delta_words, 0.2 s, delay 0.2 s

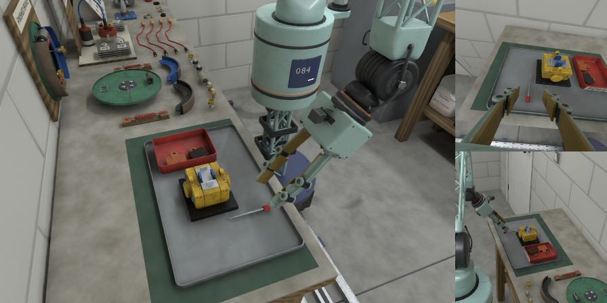R 111 554 480, -59 79 -18, -30 -1 95, 67. Base. Camera 637, 0 68 74, 100 -1 0

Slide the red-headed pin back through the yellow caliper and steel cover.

R right 7 down 22 near 4 tipright 1 B500500500
